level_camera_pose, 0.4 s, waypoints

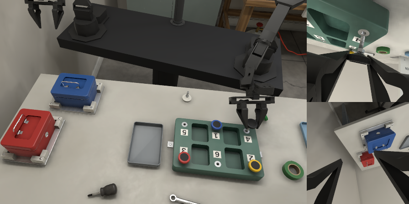R -413 515 795, -3 84 -55, 99 -6 -15, 66. L 362 659 424, 2 57 -82, 100 0 3, 36. Camera 748, 2 78 62, 100 -2 0
R397629449497584445599494485066 L590665356502557418600500503036

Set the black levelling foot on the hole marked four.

R397629449497584446599494485066 L590667356503558419600499503026
